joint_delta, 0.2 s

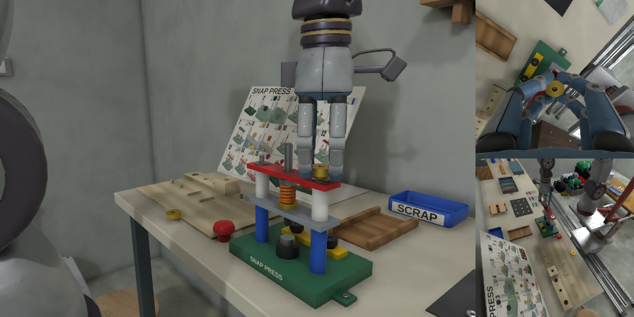R joints 5 4 129 0 47 137, 665 -34 992, 0 0 -100, -79 -61 0, 2, tips 19 -8 146, 18 11 146, -18 8 145, -18 -6 145. Torso joints 374. Camera 325 -317 1104, 57 79 -22, 81 -59 -2

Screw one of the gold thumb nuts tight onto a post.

R501500498502501778498t499513493i502478489m502483491r502516491
